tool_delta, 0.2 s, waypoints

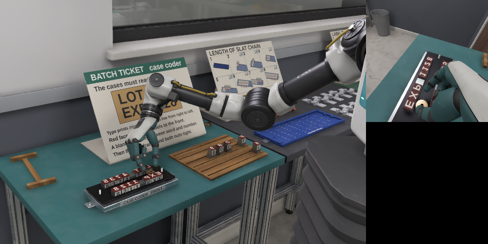R -71 573 1052, 30 88 -36, -76 -1 -65, 16, tips 15 24 125, 15 68 126, 7 44 74, -10 40 66, -22 39 59. Base. Camera 637, 2 38 92, 100 -5 0

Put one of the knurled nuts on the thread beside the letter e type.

R498498504500500500505t500497500i500504500m500500500r500500500l500500500 B500500500
